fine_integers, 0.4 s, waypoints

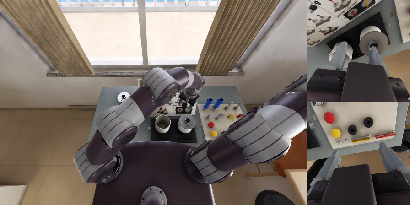R 273 -530 212, 0 0 -100, -1 -100 0, 94. L 389 -194 215, 0 1 -100, -64 -77 -1, 54. Base. Head 0 58. Camera 10 -4 860, 53 0 -85, 0 -100 0
27330,-52996,21225,-31376,79,55,9400,38855,-19369,21483,-29511,10589,30,5401,0,0,0,12,10138

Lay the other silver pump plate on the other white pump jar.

27413,-52948,21234,-31386,79,64,9400,44760,-6798,25625,-29202,11600,17,5401,-3,0,2,12,10138
